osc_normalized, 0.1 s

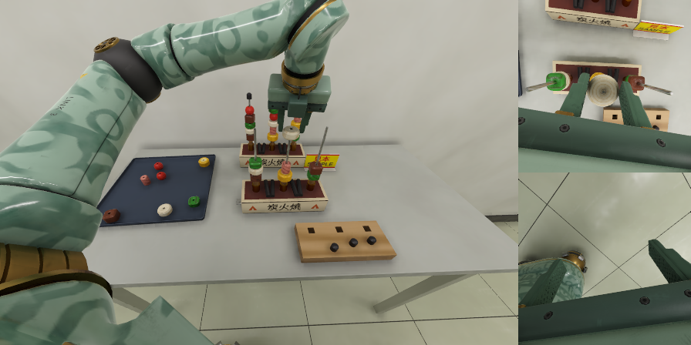R 368 -434 598, 0 0 -100, 0 -100 0, 110. L 558 166 1081, 36 15 -92, 38 -93 -1, 41. Base. Head 30 42. Camera 183 42 1278, 64 37 -67, 50 -87 0

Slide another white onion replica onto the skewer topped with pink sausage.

[0.000, 0.000, 0.000, 0.000, 0.000, 0.000, -1.00, 0.000, 0.001, -0.093, 0.000, 0.000, 0.000, 0.32, 0.000, 0.000, 0.000, 0.000, 0.000]
